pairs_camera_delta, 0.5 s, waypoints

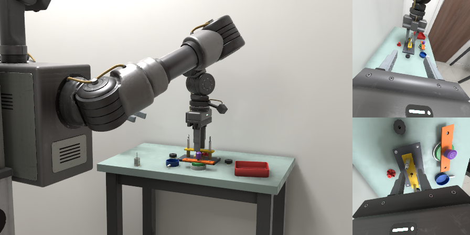R 77 95 1461, -1 99 16, -39 15 -91, 34. L -135 -2 1534, 89 32 -32, -38 15 -91, 70. Base. Camera 379, 1 -99 -16

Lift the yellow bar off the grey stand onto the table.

R: position x=+0 y=+3 z=+0 rotation rx=+0.1 ry=+0.1 rz=-0.1 grip=-34 | L: position x=+0 y=+0 z=+0
